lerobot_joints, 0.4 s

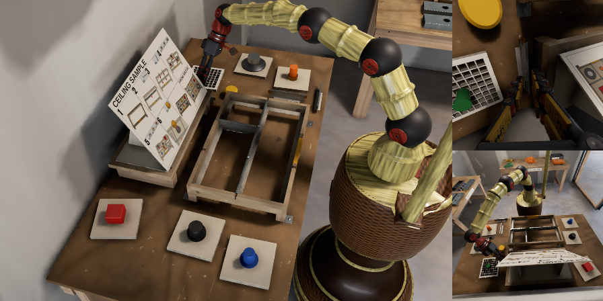R joints 28 39 38 35 33 69 -37, 787 -243 909, 26 43 -86, 0 90 44, 16. Torso joints 159. Base. Camera 281 985 1978, 21 -63 -75, -96 -29 -2
{"j1.pos": 28.0, "j2.pos": 39.4, "j3.pos": 37.6, "j4.pos": 35.4, "j5.pos": 32.7, "j6.pos": 68.6, "j7.pos": -37.2, "grip.pos": 12, "t1.pos": 159.4, "forward.pos": 0.0, "left.pos": 0.0, "turn_left.pos": 0.0}

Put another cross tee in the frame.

{"j1.pos": 27.8, "j2.pos": 41.4, "j3.pos": 37.9, "j4.pos": 34.9, "j5.pos": 34.5, "j6.pos": 67.7, "j7.pos": -38.4, "grip.pos": 12, "t1.pos": 159.4, "forward.pos": -0.1, "left.pos": 0.2, "turn_left.pos": 0.0}
